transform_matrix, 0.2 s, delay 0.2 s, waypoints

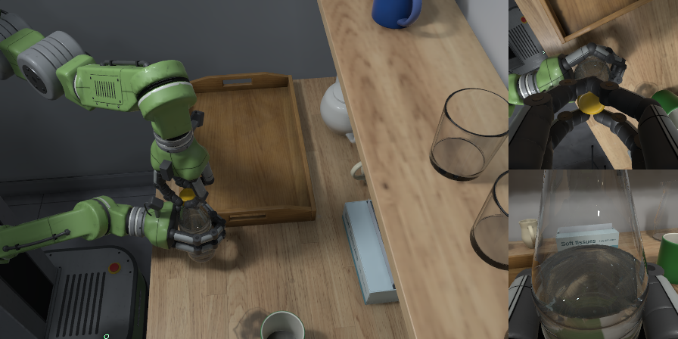R 590 -214 115, 98 -16 -8, -16 -99 -1, 0, tips 18 -7 143, 18 3 142, -18 4 143, -18 -6 143. L 542 -206 233, 0 -1 -100, 90 -43 1, 0, tips 21 -1 142, 18 -6 146, -18 -11 145, -18 8 144. Camera 644 -718 946, 2 62 -79, 100 -7 -3
right matrix: 0.075 -0.157 0.985 0.590 -0.017 -0.988 -0.156 -0.214 0.997 -0.005 -0.077 0.115; gripper: 0.000; thumb: 0.018 -0.007 0.143; index: 0.018 0.003 0.142; middle: -0.018 0.004 0.143; ring: -0.018 -0.006 0.143
left matrix: 0.427 0.904 0.004 0.542 0.904 -0.427 -0.009 -0.206 -0.006 0.008 -1.000 0.233; gripper: 0.000; thumb: 0.021 -0.001 0.142; index: 0.018 -0.006 0.146; middle: -0.018 -0.011 0.145; ring: -0.018 0.008 0.144

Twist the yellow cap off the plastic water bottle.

right matrix: 0.075 -0.177 0.981 0.590 -0.013 -0.984 -0.176 -0.216 0.997 0.000 -0.076 0.117; thumb: 0.018 0.022 0.121; index: 0.018 -0.027 0.123; middle: -0.018 -0.032 0.116; ring: -0.018 0.029 0.117
left matrix: 0.415 0.910 0.001 0.542 0.910 -0.415 -0.006 -0.207 -0.005 0.004 -1.000 0.236; thumb: 0.018 -0.029 0.120; index: 0.018 0.041 0.102; middle: -0.018 0.036 0.106; ring: -0.018 -0.035 0.107
